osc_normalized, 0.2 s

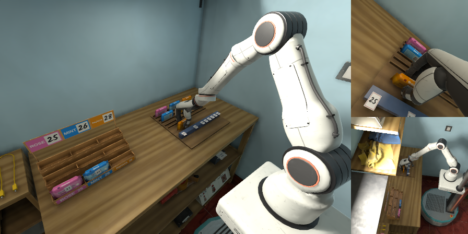R 686 -61 855, 1 -1 -100, 99 13 0, 17, tips 21 39 177, 34 77 178, 9 78 178, -14 57 86, -30 57 77. Base. Camera 56 459 1493, 65 -48 -59, -57 -82 4

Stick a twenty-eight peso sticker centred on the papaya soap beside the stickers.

[0.001, 0.001, -0.012, 0.000, 0.000, 0.000, 0.96, -0.003, -0.027, 0.002, 0.002, 0.007, 0.004, 0.000, 0.016, 0.002, 0.000, 0.000, 0.000, 0.000, 0.000, 0.000, 0.000, 0.000, 0.000]
